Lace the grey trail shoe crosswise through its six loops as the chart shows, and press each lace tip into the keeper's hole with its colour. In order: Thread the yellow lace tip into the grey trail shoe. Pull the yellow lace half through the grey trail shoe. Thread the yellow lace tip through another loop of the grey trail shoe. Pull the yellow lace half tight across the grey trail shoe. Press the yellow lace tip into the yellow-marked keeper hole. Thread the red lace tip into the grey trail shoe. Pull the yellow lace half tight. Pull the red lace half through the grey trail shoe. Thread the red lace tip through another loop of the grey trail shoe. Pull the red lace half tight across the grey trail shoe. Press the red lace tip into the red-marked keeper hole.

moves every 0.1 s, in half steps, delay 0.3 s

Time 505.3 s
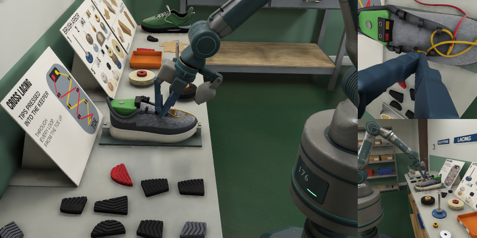C533 R491639470456590502589544492000e595524472

hold
hold
R510500497491518489540
R516502495482536477540
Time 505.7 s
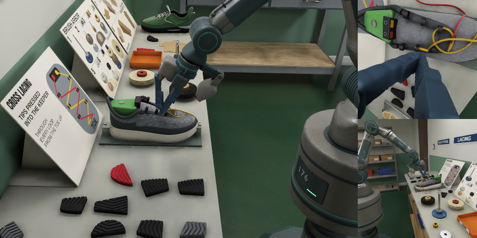C533 R492637469455590501589545492000e598523472

R514504496480542474540
R510506500481538480540
R506510500488524487540
R502512499496508495537
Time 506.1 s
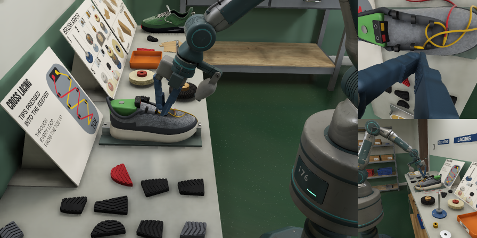C533 R493637468465594501590533473004e596524472

R497514499
R494514501
R485508505
hold
